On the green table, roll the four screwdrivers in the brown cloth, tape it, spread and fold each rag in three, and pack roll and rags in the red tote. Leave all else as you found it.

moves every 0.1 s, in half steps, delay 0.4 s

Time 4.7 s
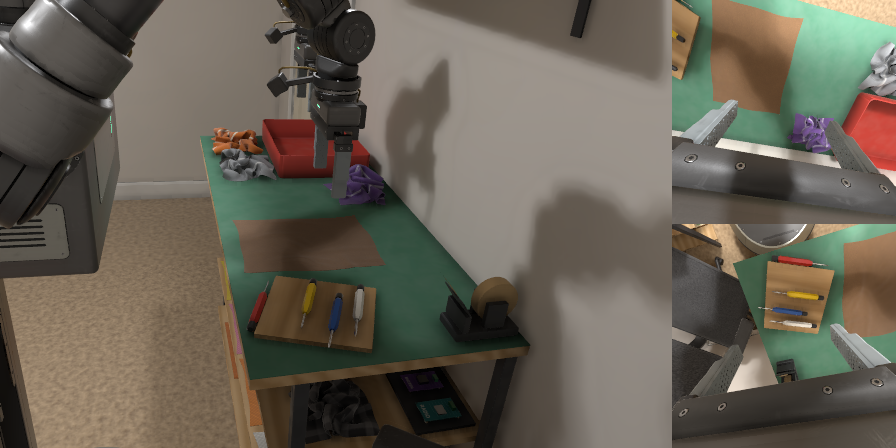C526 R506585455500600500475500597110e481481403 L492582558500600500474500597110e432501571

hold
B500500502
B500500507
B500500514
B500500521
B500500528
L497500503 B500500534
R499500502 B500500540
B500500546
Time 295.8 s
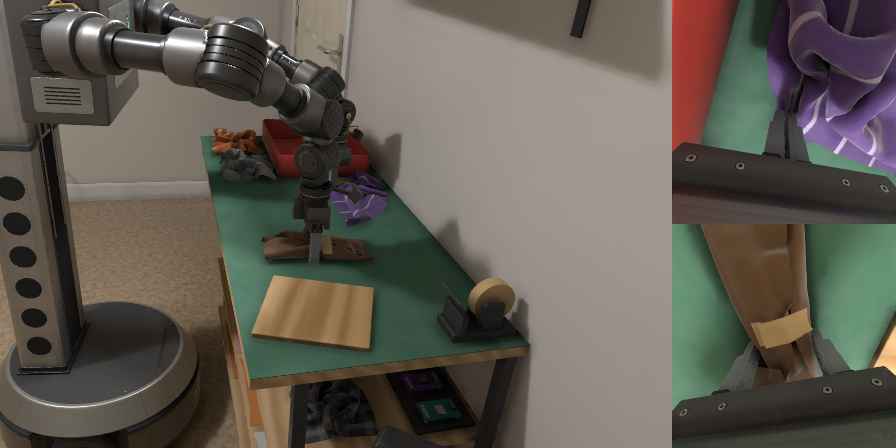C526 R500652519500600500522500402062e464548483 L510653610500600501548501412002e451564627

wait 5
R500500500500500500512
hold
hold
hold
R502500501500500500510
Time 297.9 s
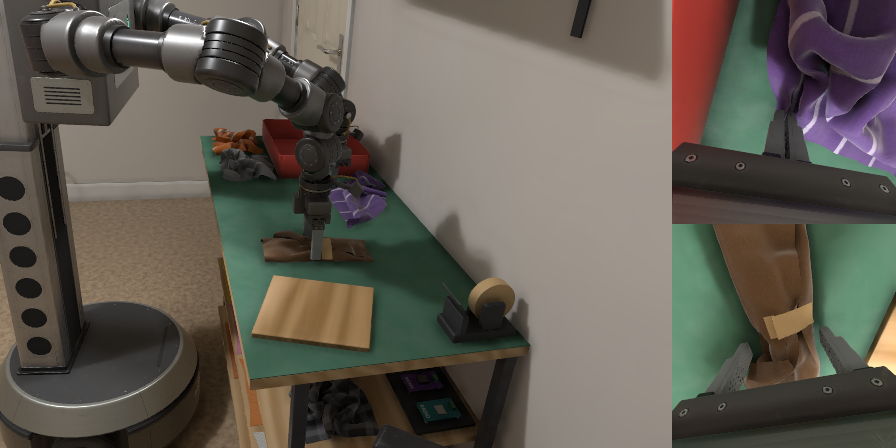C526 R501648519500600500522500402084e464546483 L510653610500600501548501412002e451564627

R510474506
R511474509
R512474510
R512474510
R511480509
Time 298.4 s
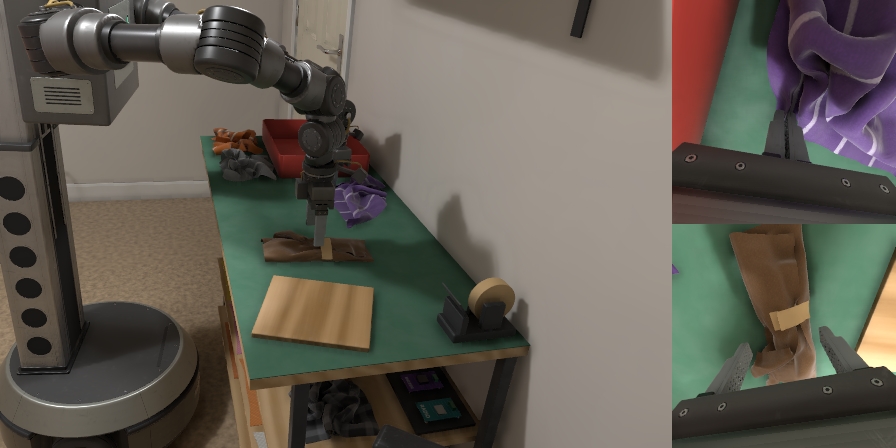C526 R502641520500600500522500402084e463542483 L510653610500600501548501412002e451564627

R507488504
hold
hold
hold
R513498522500500500491
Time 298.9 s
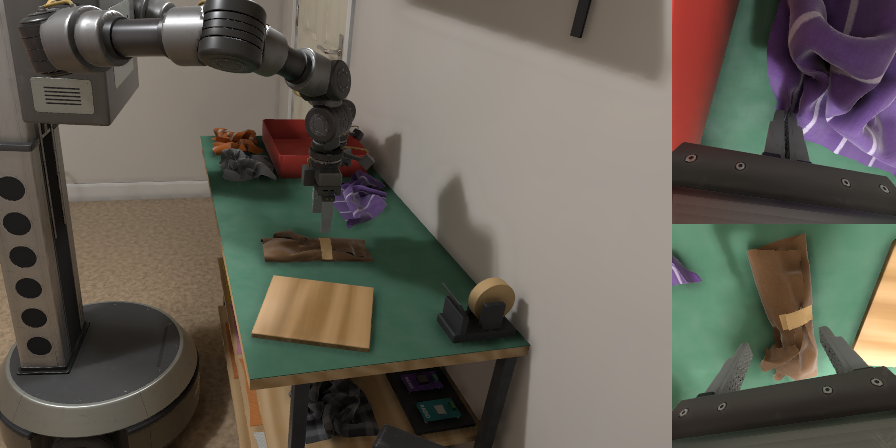C526 R504635522500600500522500402084e463538485 L510653610500600501548501412002e451564627

R526496543500500500482
R531494553
R531496553500500500488
R531500550
R530504549500500500492
R528508550
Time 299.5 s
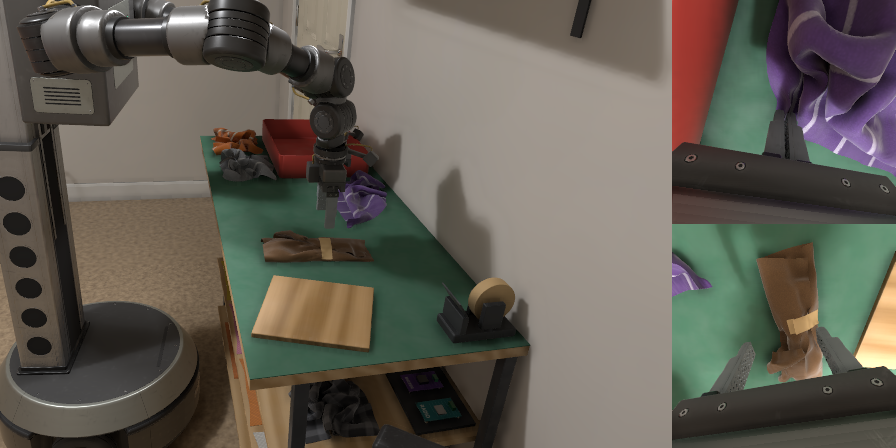C526 R507634526500600500522500402070e465538490 L510653609500600501548501412002e451564627

R527514549500500500493
R525518548
R527520546498500499493
R527520546
R524518543501500498500
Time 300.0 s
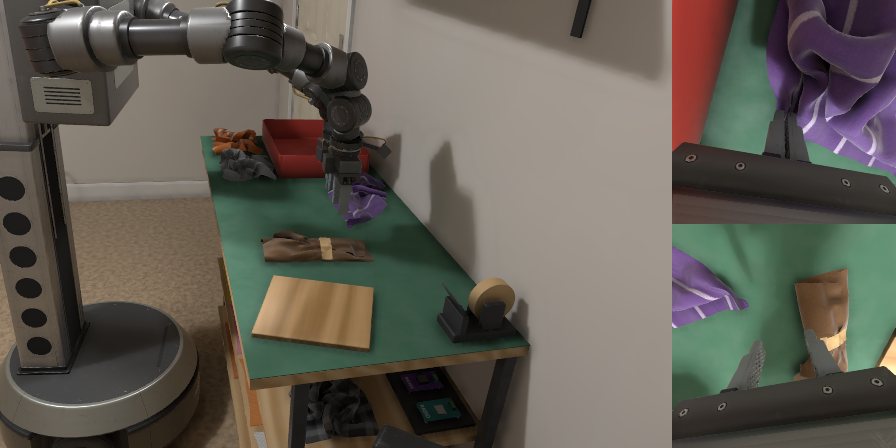C526 R515634540500600500522500402050e470540506 L510653609500600501548501412002e451564627

R515510529
hold
hold
hold
R499516504500496500495
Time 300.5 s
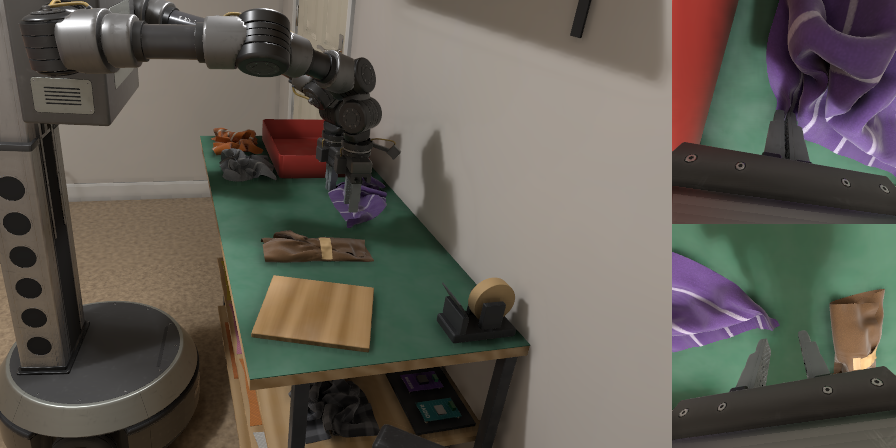C526 R522639552500600500522500402036e471547523 L510653609500600500548500412002e451564627

R495532509500492500491
R494540510499492502500
R495536509500492500492
R496530507
R496528505500498500497
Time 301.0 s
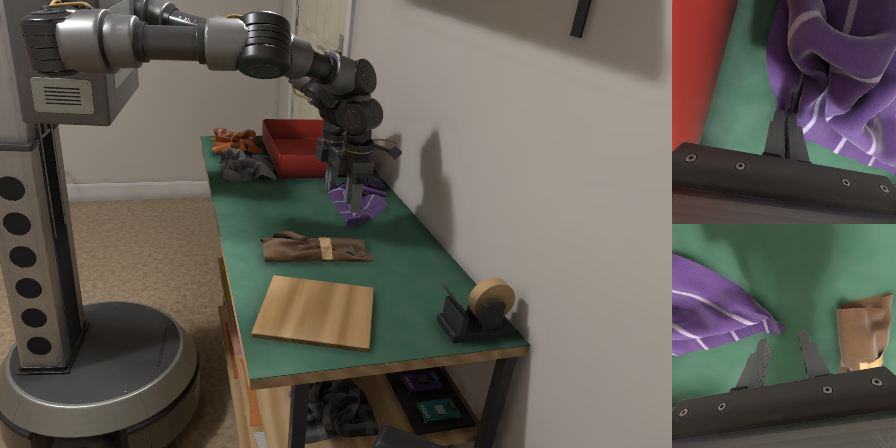C526 R522640554500600501523501403036e472548525 L510653609500600500548500412002e451564627

R500524503
R502520501
R502516501
R500512500
R500506500
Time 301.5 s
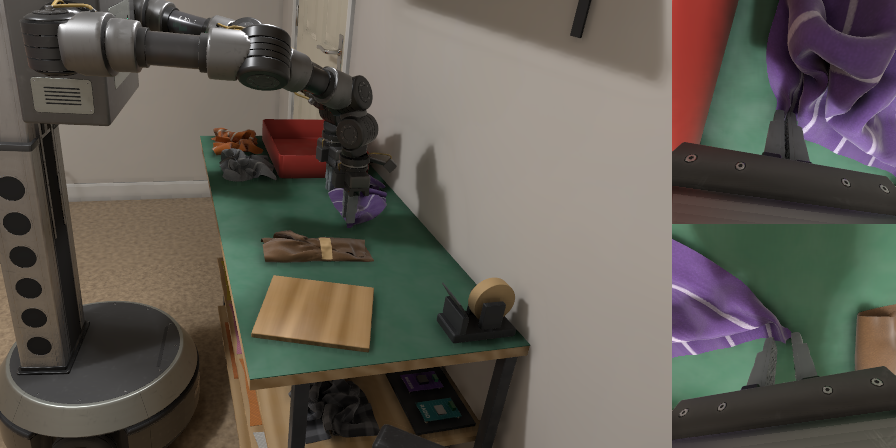C526 R521649556500600500528500404020e472554527 L510653609500600500548500412002e451564627

hold
hold
R500504500500500500490
R500504500500500500490
R500502500500500500490
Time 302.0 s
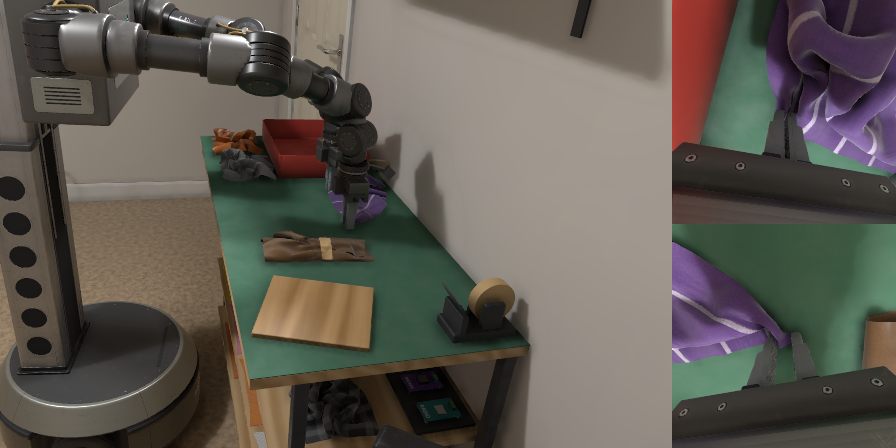C526 R521653556500600500528500404020e471557528 L510653609500600500548500412002e451564627

hold
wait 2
R500504500500498500496
hold
R500504500499500502503
hold
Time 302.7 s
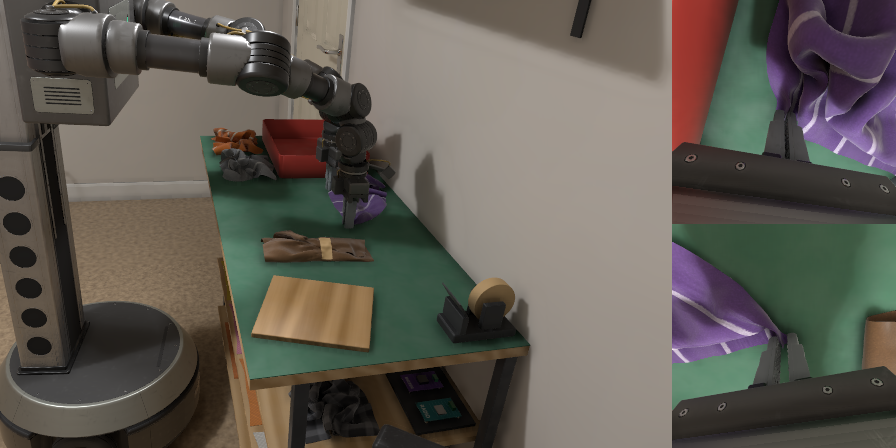C526 R521653556500600500528500404011e471557528 L510653609500600500548500412002e451564627

R500504500500500500495
hold
hold
hold
hold
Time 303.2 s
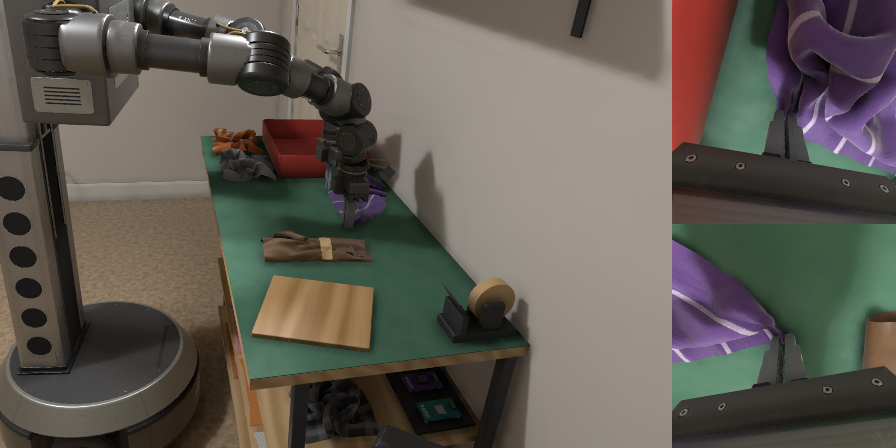C526 R521653556500600500529500404005e471557529 L510653609500600500548500412002e451564627

hold
R506486500501502498500 L499486502501514496500
R510468501502504494500 L499468504502526494500
R513452503502504491500 L502452507502530491500
R510448503502504491500 L499448507502528491500
R516438503502504488500 L506438508503520490500
R520432504504502485500 L514428512504510485500
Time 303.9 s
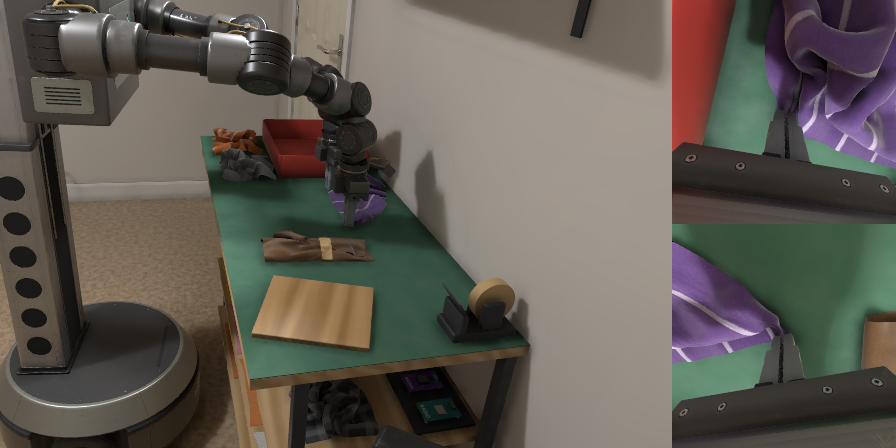C526 R522651556502600501528500404002e471556527 L510651610502600501542500409002e452562629

R525422505506500484500 L520422514504504483500
R527416505506500481500 L523416517504502483500
R528414508506500481500 L523414517504500483500
R528416508504500483500 L525414516506500481500
R530414507506500481500 L528416513506500481500
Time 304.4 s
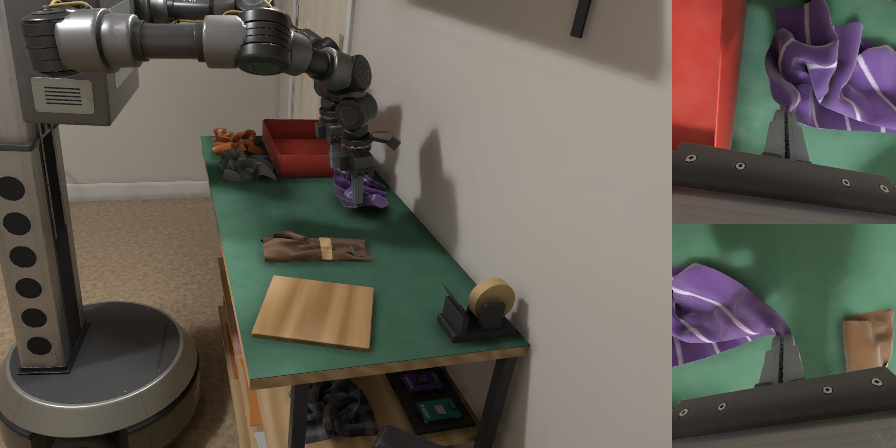C526 R526635557513599504525500403002e471545521 L512635612513599503526500403002e454546640

R530414507504500480500 L531416513506500481500
R530416507504500480500 L529416512506500481500
R533414510504500480500e485452493 L532412511507500480500
R535414508507500480500 L532414511505500478500
R532416509506500481500 L532416511504500480500
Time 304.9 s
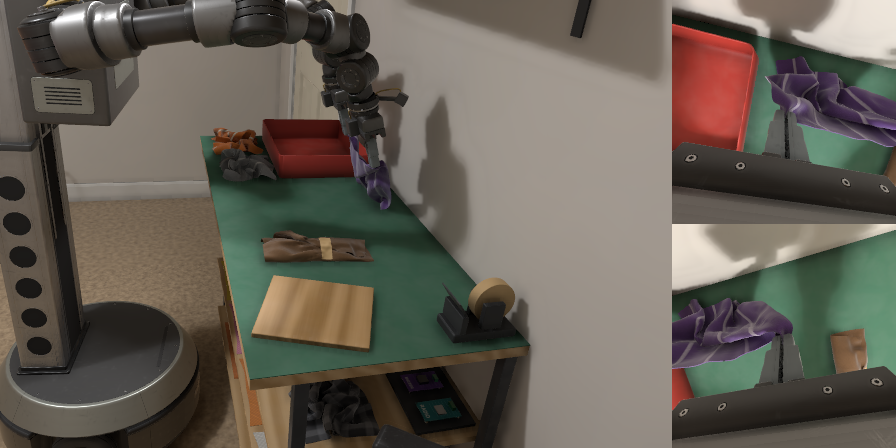C526 R533614559528596508525500403002e469532514 L518614616528596507525500403002e451530646

R533414507504500480500 L533414510504500480500
R530420507504500480500 L532418509506500481500
R519448506503500487500 L519448506505500488500
R507480501
hold
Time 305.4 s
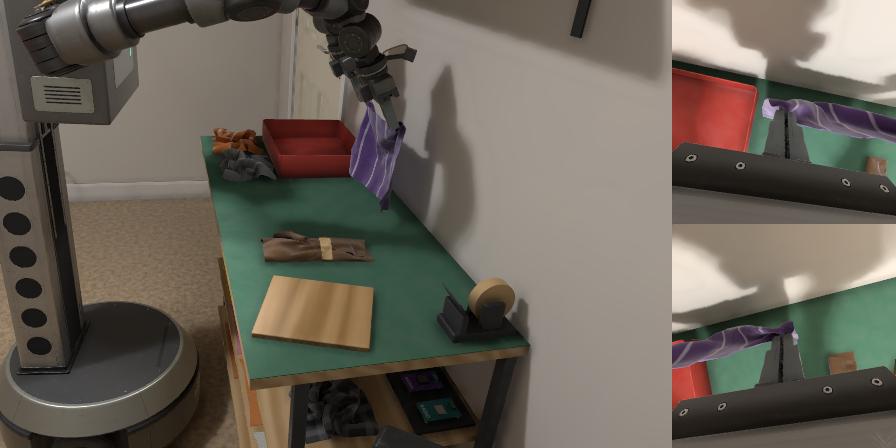C526 R542590561546588512525500403002e466521512 L527589619546588512525500403002e447518647

hold
hold
hold
R497498500 L497498500
R497500500
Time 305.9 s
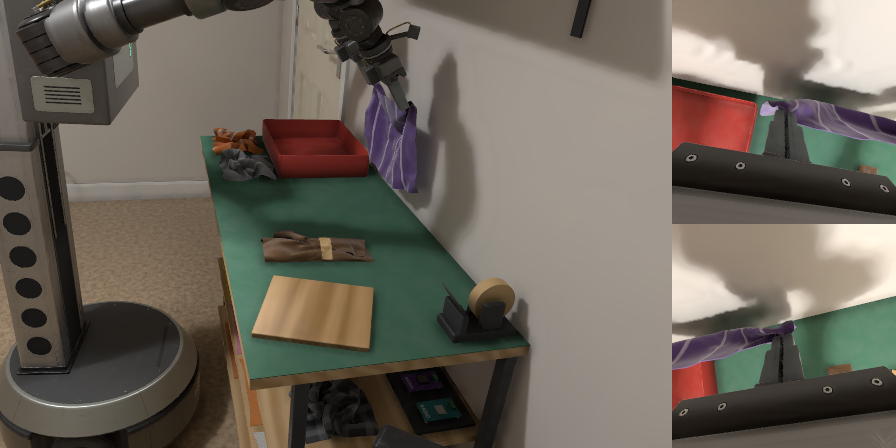C526 R546581562553584514525500403002e464516512 L531581620552584514525501403002e445513646

hold
hold
hold
hold
hold
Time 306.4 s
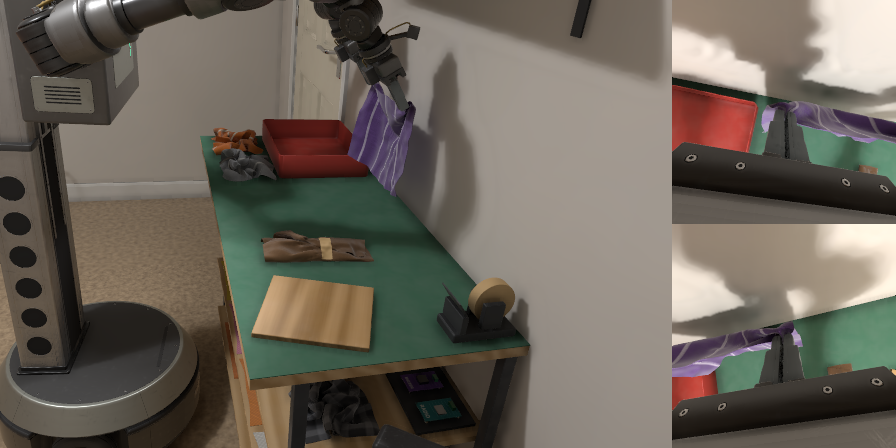C526 R546581562553584514525500403002e464516512 L531580620552584514525500403002e445513646

hold
hold
hold
hold
hold
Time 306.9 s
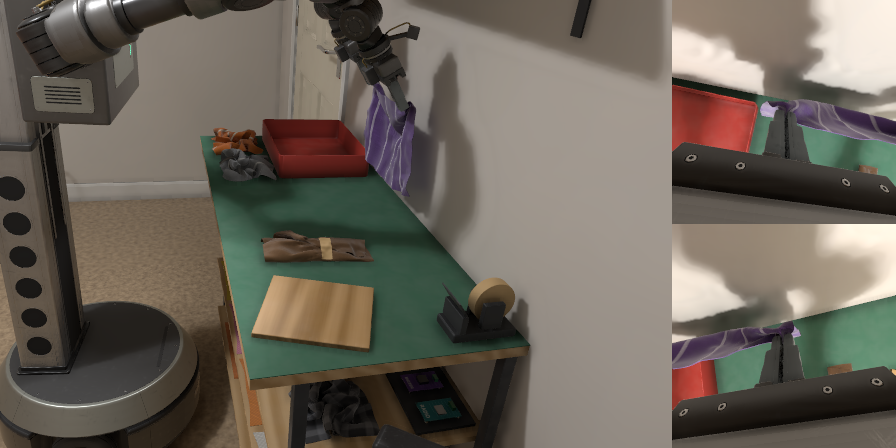C526 R546581562553584514525500403002e464516511 L531581620552584514525500403002e445513646

hold
hold
hold
hold
hold
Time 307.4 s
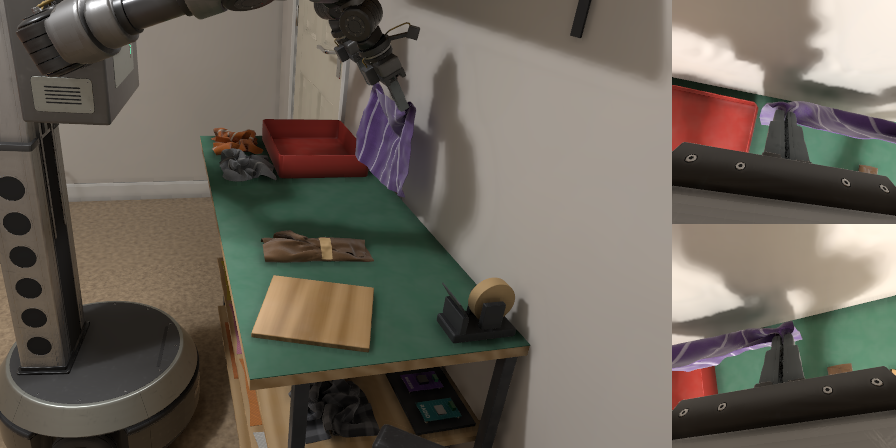C526 R546581562553584514525500403002e464516511 L531581620552584514525500403002e445513646

hold
hold
hold
hold
hold
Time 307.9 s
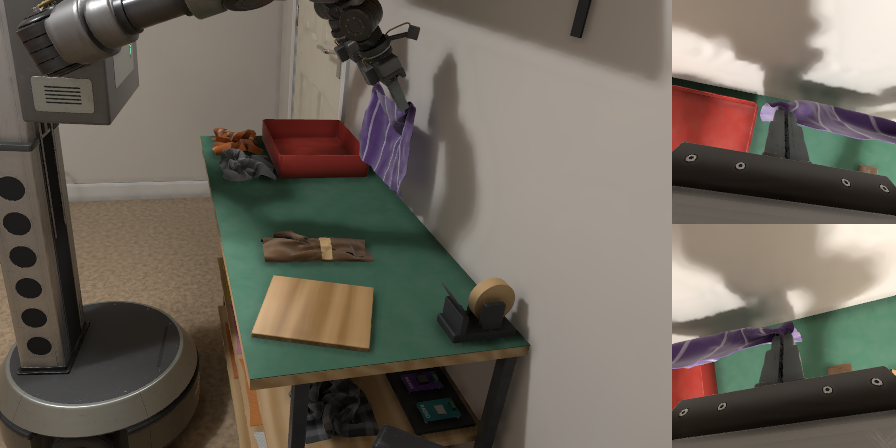C526 R546581562553584514525500403002e464516511 L531581620552584514525500403002e445513646

hold
hold
hold
hold
hold
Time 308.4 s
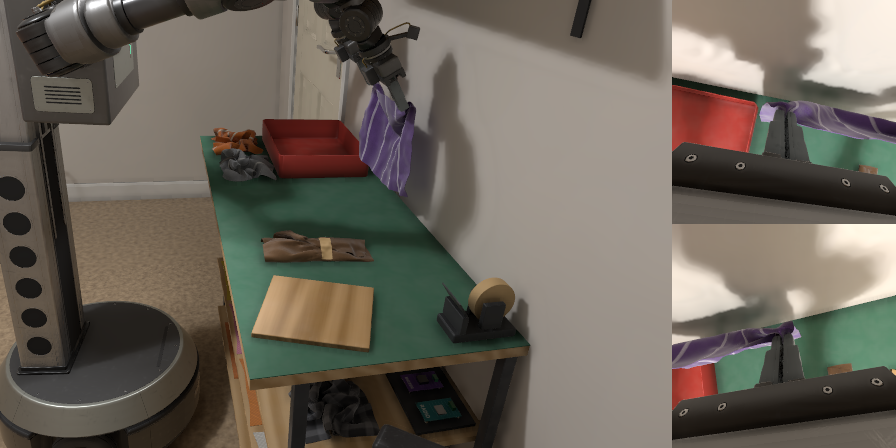C526 R546581562553584514525500403002e464516511 L531581620552584514525500403002e445513646

hold
hold
hold
hold
hold
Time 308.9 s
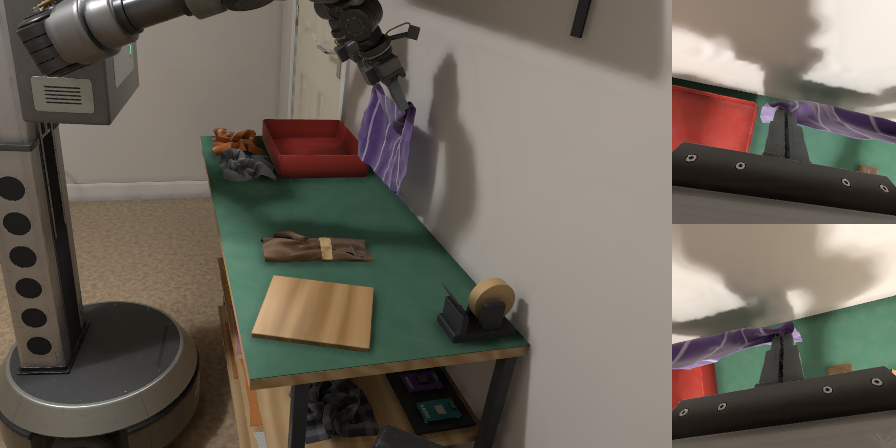C526 R546581562553584514525500403002e464516511 L531581620552584514525500403002e445513646

hold
hold
hold
hold
hold
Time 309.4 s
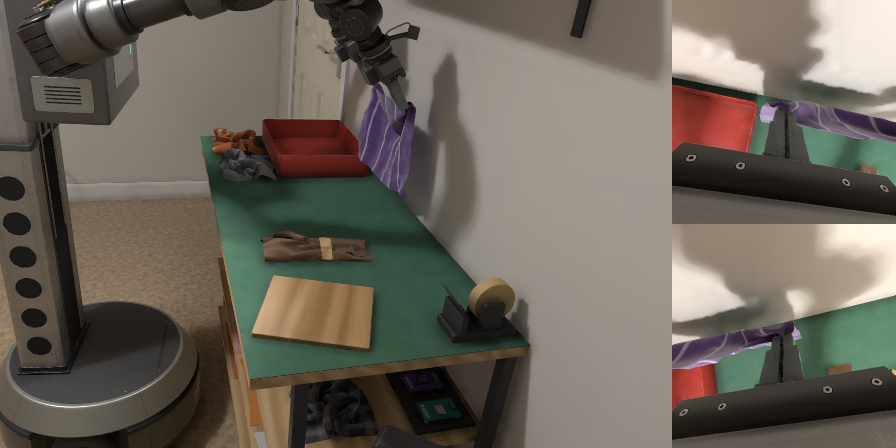C526 R546581562553584514525500403002e464516511 L531581620552584514525500403002e445513646

hold
hold
hold
hold
R510516503501500498500 L509516502500500497500
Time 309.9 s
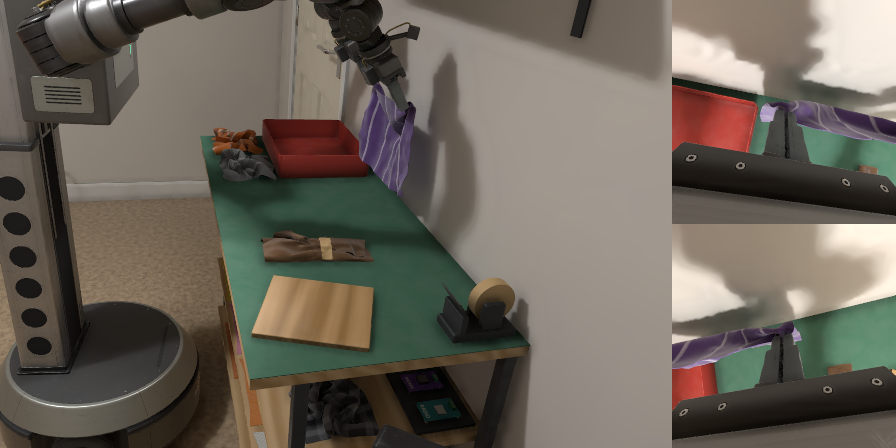C526 R546581562553584514525500403002e464516511 L531581620552584514525500403002e445513646

R520534504502500494500 L519534506501500493500
R526544506501500493500 L526544509501500493500
R526542506501500493500 L526542509502500494500
R522540505 L519542508
R513540503 L513540506500502497500
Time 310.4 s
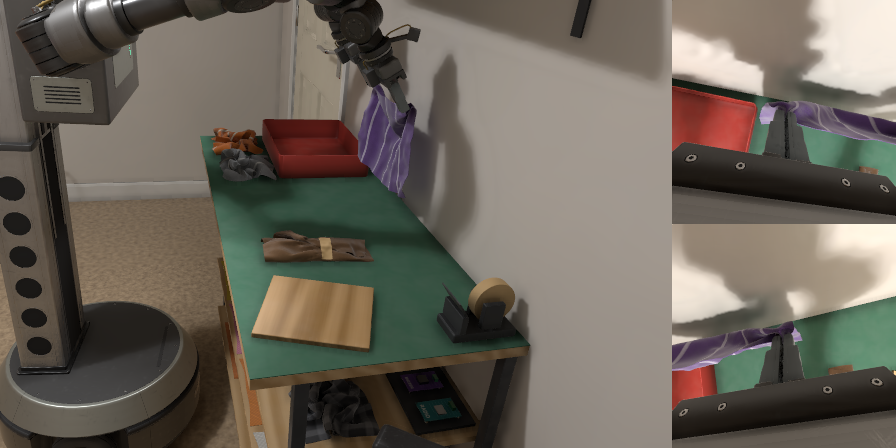C526 R546582562553584514525500403002e464517512 L531581620553584514525500403002e446514646

R504540501 L504540501
R494540500500500503500 L496540499499500502500
R481540494500500506500 L481540494499500507500
R468538491498500509500 L468538491498500509500
R458540488497500510500 L457540489498500512500
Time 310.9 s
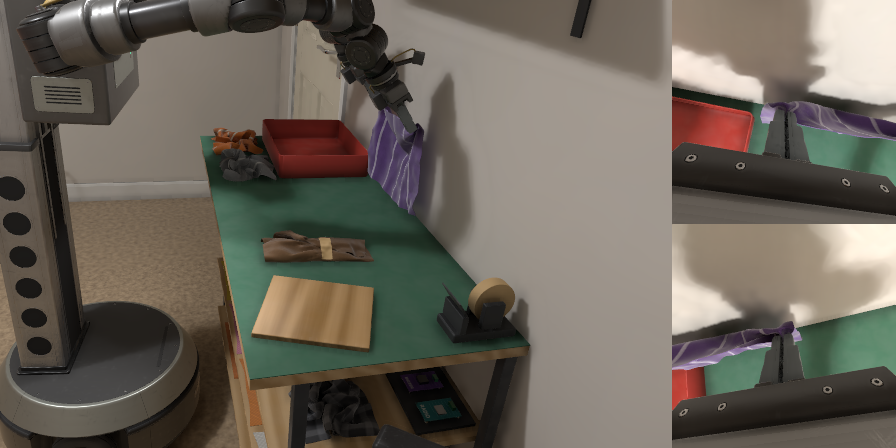C526 R552594564556581515525500403002e467526513 L537594623557581515525500403002e449522647

R452540488497500513500e499502486 L452540488497500513500
R449542489496500515500 L449544489496500515500
R449544486496500515500 L448544487496500515500
R449546486496500515500 L448544487497500516500
R446544486497500516500 L448544487497500516500
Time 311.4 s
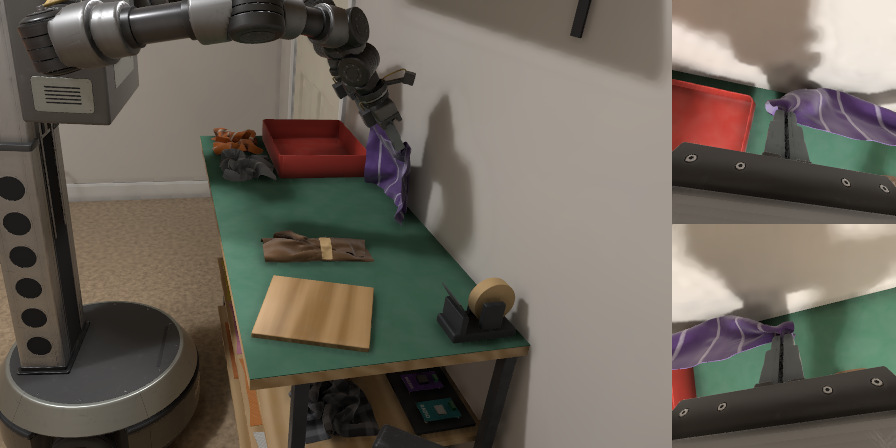C526 R546604562552584514525500403002e468530510 L531604621552584514525500403002e450526649

R445544488497500516500 L446544486496500515500
R446544486497500516500 L446544486496500515500
R448544487496500515500 L446546486497500516500
R448544487496500515500 L448544487497500516500
R446544486497500516500 L446544486496500515500
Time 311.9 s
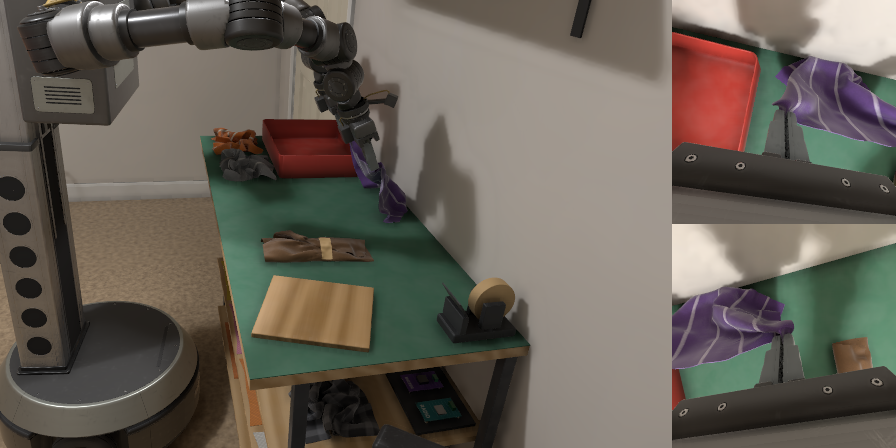C526 R533616559540591511525500403002e468532506 L518616617540591511525500403002e451530652

R446544486496500517500 L446544486496500515500e503518505
R448544487494500516500 L448546487497500516500
R448546487496500515500 L448546487497502516500
R446546486497500516500 L448546487496500515500
R448544487497500516500e501518496 L449542486496500515500
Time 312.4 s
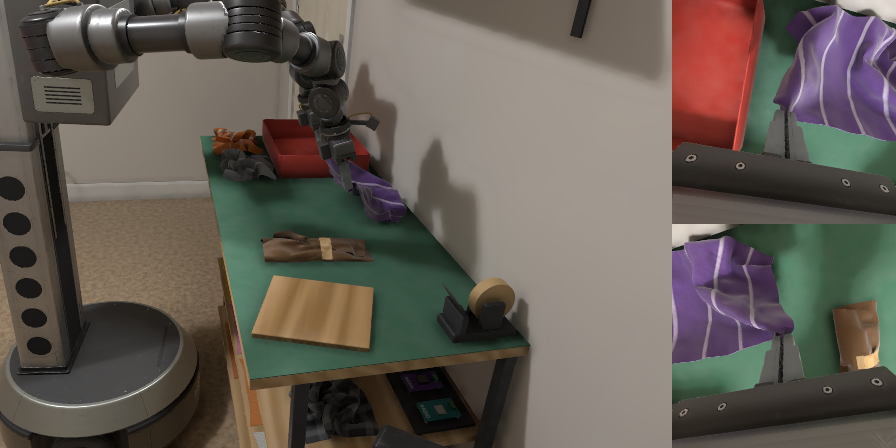C526 R517629555526596507525501403002e469537503 L502629613526596507526500403002e453536654

R451540487497500513500 L451540487496500515500
R452538488497500513500 L454538490496500515500
R457534489497500513500 L457536489497500513500
R461532491497498513500 L459532489497500513500
R467528490497500510500 L465528492497500510500
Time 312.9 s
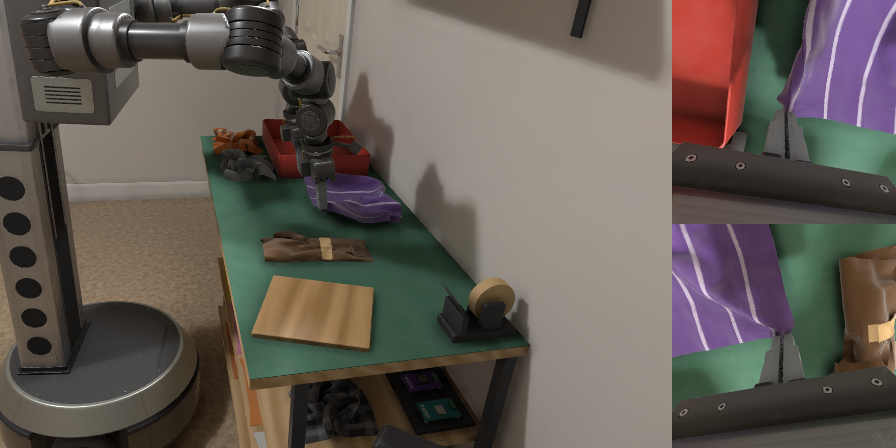C526 R504641551512599503525500403002e469542501 L488641610513599504525500403002e454543655

R471524491496500507500 L471524494499500507500
R478518495499500504500 L477518493499502504500
R481514497500500503500 L481514494499502504500
R488508498
L497502500
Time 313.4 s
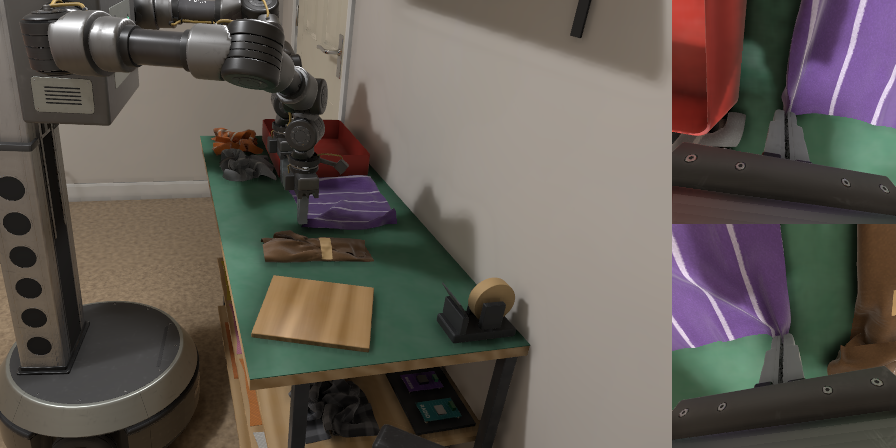C526 R494649548503600501525500403002e469548501 L479649607503600501526500403002e454550655

hold
hold
hold
hold
R503500500 L501500498
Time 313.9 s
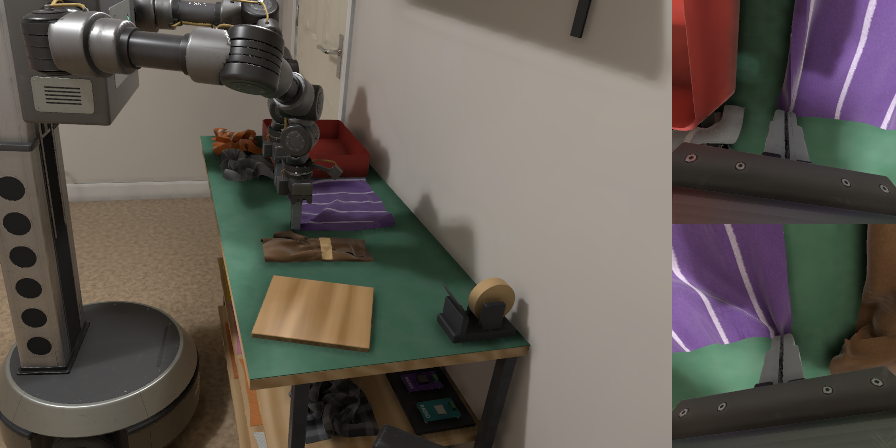C526 R490652548500600500525500403002e469550500 L475652606500600500525500403002e454552655

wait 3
R500504500 L499504502
R498508499500500500510 L500508503500498500510
R500506497500500500507 L499506504500498500507
R501504493499500502509 L499504507500500500513
R502504491 L498506509
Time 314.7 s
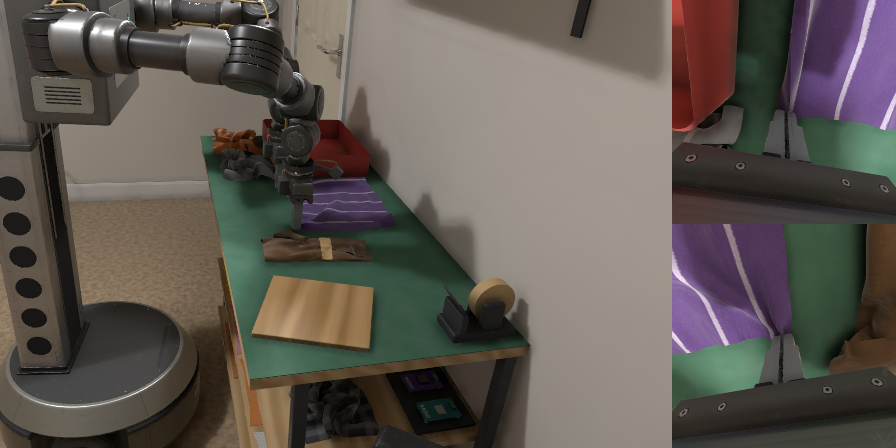C526 R490652548500600500525500403002e469550500 L475652606500600500525500403002e454552655

R502504491500500500513 L499504510500500500513
R502504488 L498504512
R502504488500500500507 L498504506500500500507
R503504487 L498504509
R503504490499500502506 L499504507500500500506
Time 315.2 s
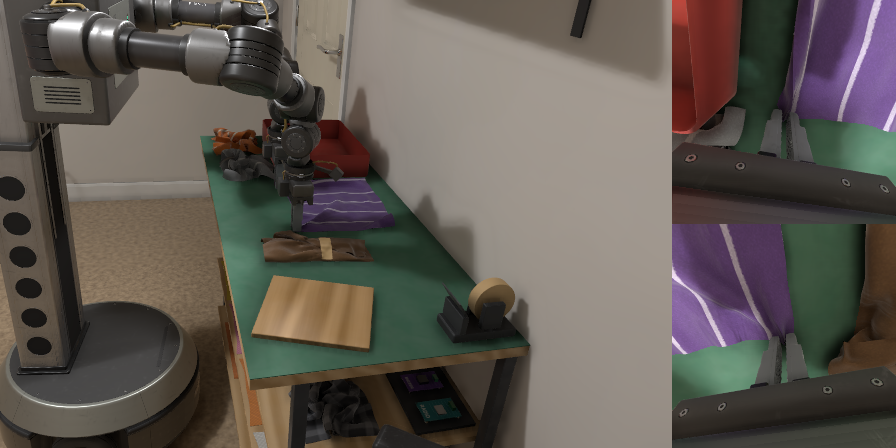C526 R490653547500600500525500403008e469550500 L475653607500600500525500403008e454553656

R502504488 L498504509
R502504488500500500507 L498504509502500501507
R503504487 L497504510
R503504490 L499504507e500494500
hold
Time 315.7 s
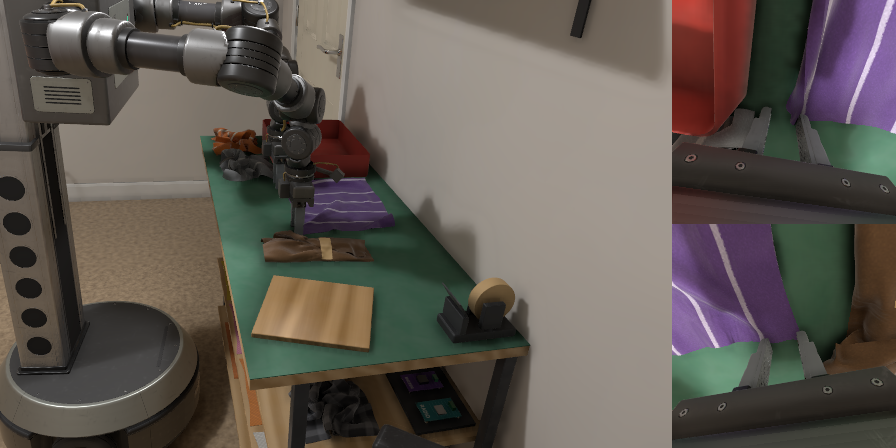C526 R491653545500600501525500403033e469550498 L474653610501600500526500403033e454553659

R501500496 L499502507
R503490497497508500500 L500490506502492501500
R504476498497516500500 L503478505502484501500
R504468501500520500500 L506468502500478500500
R506468502500524500500 L506468502500476500500
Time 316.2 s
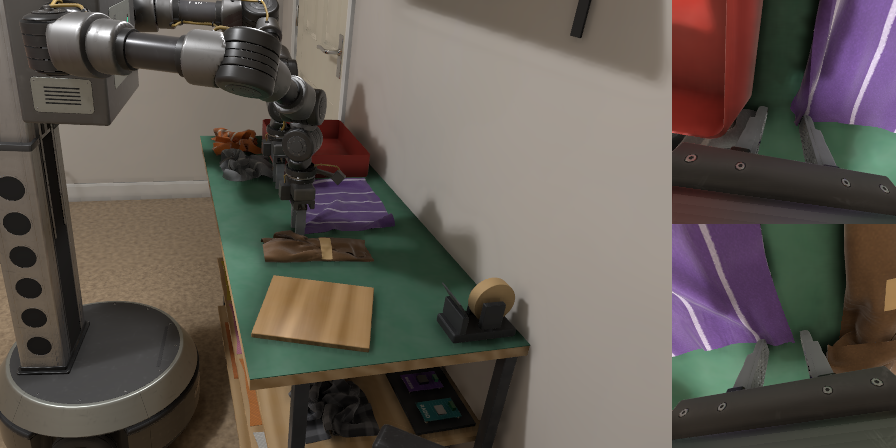C526 R492653543500600501525501403040e468550496 L474653611500600500525500403041e454552660

R510470503500530500500e501480508 L509470502500472500500
R516470506500534500497 L514470502500466500497
R518472507500536500500 L517470504500462500500
R516474506499538502500 L517472504500462500500
R516472506500540500500 L519472506500462500500
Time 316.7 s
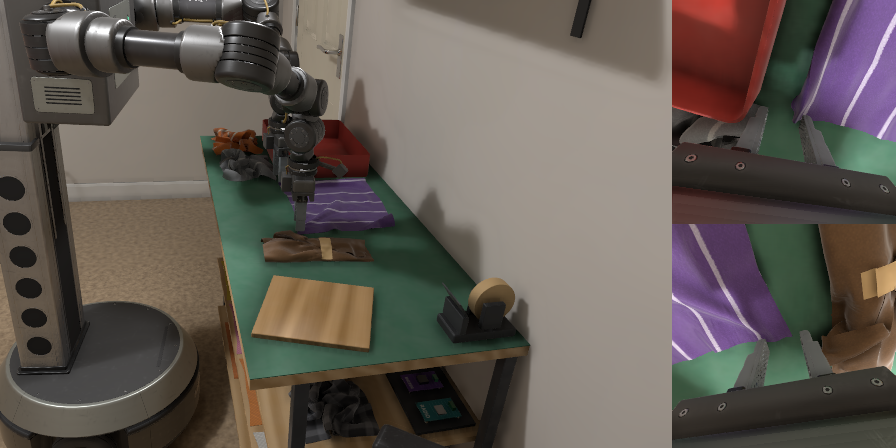C526 R493647542500600500511500401040e468547495 L475647612500600500539500408040e454549661

R516472506500538500500 L519472503500462500500
R519470506500538500500 L517472504500462500500e498482496
R519472506500538500500 L519472503500462500500e498470490
R518476507500538500500 L519474506500462500500e498474493
R516478506500538500500 L517478504500462500500
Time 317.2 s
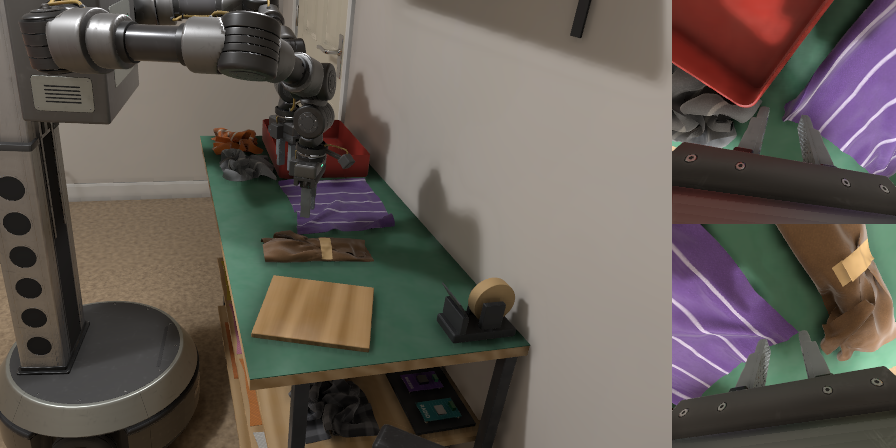C526 R497640544500600500477500403037e468544497 L479640613500600500567500426037e453546662

R515484504500538500500e501488511 L513484503500462500500
R515486504500538500500e500480516 L513488503500462500500e500490494
R513486503500538500500e500484516 L515488504500462500500e499480492
R513486503500536500500 L515486504500464500500
R513488503500536500500 L513486503500464500500
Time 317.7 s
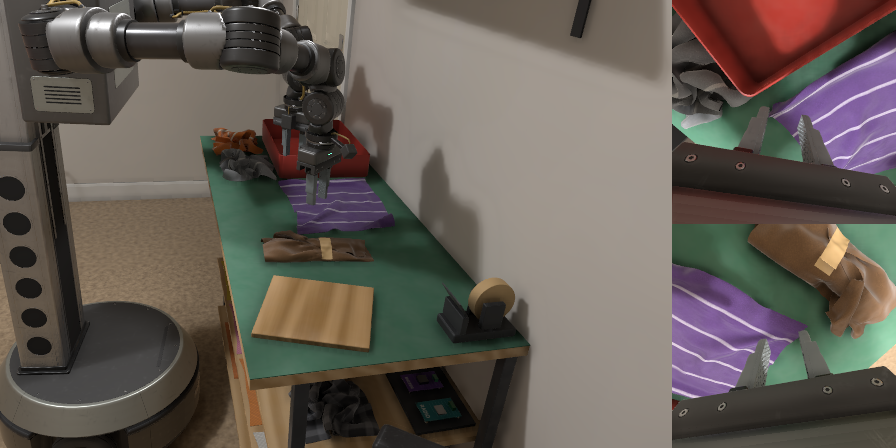C526 R501633545500600500448500415037e469542499 L483633614500600500587500451037e453541661

R515488504500538500500 L513488503500462500500
R515488504500538500500e500488516 L515488504500462500500e501488490
R515488504500538500500e500482518 L515488504500462500500e499482489
R513486503500538500500 L513486503501462498500
R513488503500534500500 L512488502500466500500
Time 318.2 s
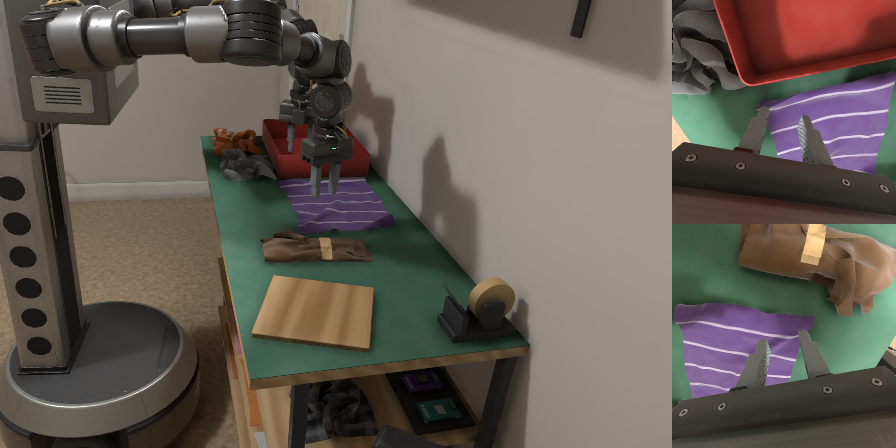C526 R505629546500600500422500438037e469539502 L487629615500600500599500484037e453538660

R509492502500522500500 L509492502500478500500
hold
hold
hold
hold
